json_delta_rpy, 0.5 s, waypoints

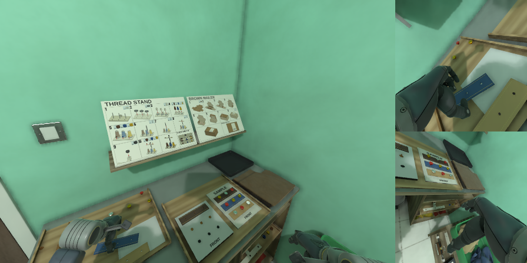R 345 -363 107, 5 -4 -100, 95 -31 6, 96, tips 15 -12 123, 21 106 124, 4 106 125, -13 107 122, -28 104 102. L 521 284 39, 0 0 -100, -99 -13 0, 29, tips 16 -16 107, 16 -78 107, 6 -43 74, -10 -41 65, -21 -39 59. Base. Camera 125 -9 636, 94 -10 -33, -10 -99 0

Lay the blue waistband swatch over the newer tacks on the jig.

{"right": {"position": {"x": 0.2, "y": -0.5, "z": -0.2}}, "left": {"position": {"x": -1.2, "y": 5.2, "z": -11.2}, "rotation": {"roll": 0.4, "pitch": 0.0, "yaw": 0.3}, "grip": 0.31, "thumb": {"thumb_x": -0.1, "thumb_y": 0.1, "thumb_z": -0.2}, "index": {"index_x": -0.5, "index_y": 0.0, "index_z": -0.3}, "middle": {"middle_x": 0.0, "middle_y": 0.3, "middle_z": 0.5}, "ring": {"ring_x": 0.0, "ring_y": -0.1, "ring_z": -0.5}, "little": {"little_x": 0.3, "little_y": 0.0, "little_z": 0.0}}, "base": {"forward": 0.2, "left": -0.1, "turn_left": 0.0}}
